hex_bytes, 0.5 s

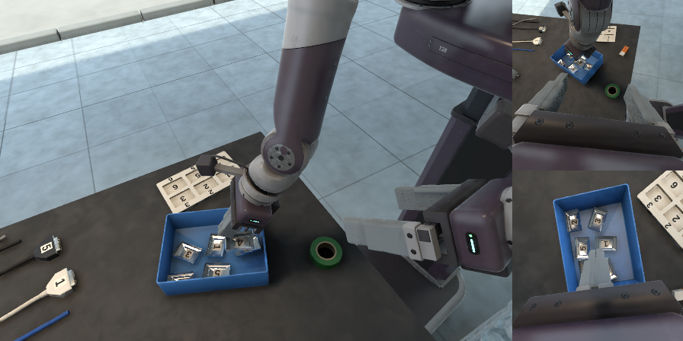R -82 463 288, -50 87 -2, -7 -1 100, 0. L 132 295 199, -57 63 53, 79 24 57, 94. Camera 563, -4 73 68, 100 6 0

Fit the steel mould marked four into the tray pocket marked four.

894AA584D8B08026C3FFF800800800800800800000
